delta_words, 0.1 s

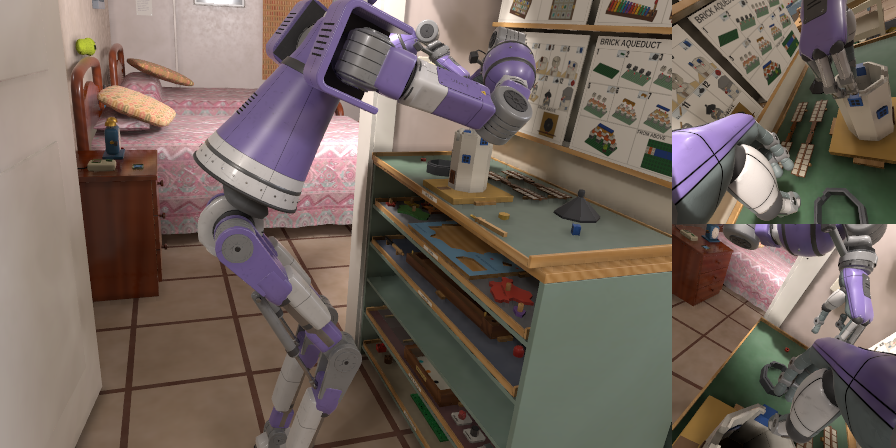R 370 221 1478, -2 100 -1, -24 0 97, 23, tips 15 28 124, 24 65 125, 6 66 125, -10 42 59. L 361 210 1661, 0 100 0, -88 0 48, 26, tips 15 -27 124, 23 -67 125, 6 -67 125, -10 -40 66. Base. Camera 1235, 2 35 94, 100 -5 0

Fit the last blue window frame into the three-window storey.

R right 12 up 17 near 23 cw 10 open 3t500499500i500502500m500501500r500499506 L right 0 open 1t500500500i500499500m500500500r500500500 B500500500
